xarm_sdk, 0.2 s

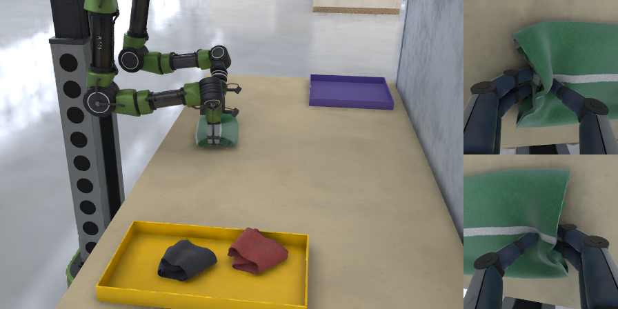R 358 -82 819, -1 16 -99, 8 -98 -16, 14, tips 0 -15 145, 12 17 147, -12 16 147. L 344 104 819, 2 -16 -99, 8 -98 16, 16, tips 0 15 144, 12 -18 147, -12 -18 147. Base. Camera 639 -1762 1571, -12 90 -43, 99 13 0
right.set_servo_cartesian([358.2, -82.5, 819.4, -170.8, -0.2, 4.6])
right.set_gripper_position(94)
right.move_thumb(0.0, -14.5, 144.7)
right.move_index(11.5, 16.8, 146.9)
right.move_middle(-11.5, 16.3, 147.0)
left.set_servo_cartesian([344.3, 103.6, 819.4, 170.8, -0.1, 4.7])
left.set_gripper_position(108)
left.move_thumb(0.0, 15.0, 144.4)
left.move_index(11.5, -18.2, 146.7)
left.move_middle(-11.5, -18.1, 146.7)
base.move(0.0, 0.0, 0.0)

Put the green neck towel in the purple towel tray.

right.set_servo_cartesian([356.6, -77.7, 814.3, -171.1, 0.1, 4.6])
right.set_gripper_position(43)
right.move_thumb(0.0, -11.5, 145.7)
right.move_index(11.5, 10.8, 146.9)
right.move_middle(-11.5, 10.3, 147.0)
left.set_servo_cartesian([344.0, 98.6, 814.2, 171.0, 0.1, 4.7])
left.set_gripper_position(70)
left.move_thumb(0.0, 13.9, 145.3)
left.move_index(11.5, -13.2, 146.7)
left.move_middle(-11.5, -13.1, 146.7)
base.move(-0.1, 0.0, 0.0)
